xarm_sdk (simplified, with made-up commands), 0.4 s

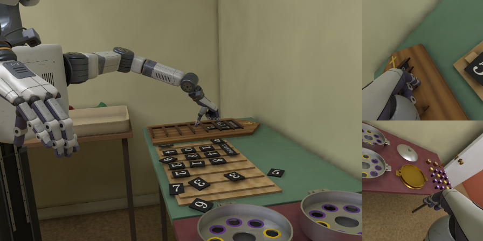R 516 -352 323, 0 0 -100, 100 0 0, 96, tips 15 -12 123, 21 106 124, 4 106 125, -13 107 122, -28 104 102. L 382 720 61, -17 3 -99, -78 -61 12, 67, tips 15 9 124, 15 -103 125, 6 -44 74, -10 -40 66, -21 -38 59. Base. Camera 959 -744 488, -42 87 -25, 90 43 -5
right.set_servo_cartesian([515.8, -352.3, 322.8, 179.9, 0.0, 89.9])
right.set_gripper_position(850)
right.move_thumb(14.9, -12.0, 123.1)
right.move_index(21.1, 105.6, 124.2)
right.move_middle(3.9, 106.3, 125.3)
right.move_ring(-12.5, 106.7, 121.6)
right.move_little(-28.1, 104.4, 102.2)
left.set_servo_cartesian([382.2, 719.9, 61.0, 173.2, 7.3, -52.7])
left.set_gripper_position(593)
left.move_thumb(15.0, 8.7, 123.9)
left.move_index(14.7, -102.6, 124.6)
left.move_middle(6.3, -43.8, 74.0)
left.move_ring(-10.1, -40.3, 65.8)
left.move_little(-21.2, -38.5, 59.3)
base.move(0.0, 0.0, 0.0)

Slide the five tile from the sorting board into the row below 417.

right.set_servo_cartesian([515.9, -352.5, 322.7, 179.9, 0.0, 89.9])
left.set_servo_cartesian([423.2, 670.6, 60.8, 176.8, 3.7, -49.2])
left.set_gripper_position(347)
left.move_thumb(14.9, -10.4, 113.6)
left.move_index(14.8, -82.8, 114.5)
left.move_middle(6.3, -43.8, 73.8)
left.move_ring(-10.2, -40.2, 65.8)
left.move_little(-20.8, -38.5, 59.3)
base.move(0.0, -0.1, 0.0)
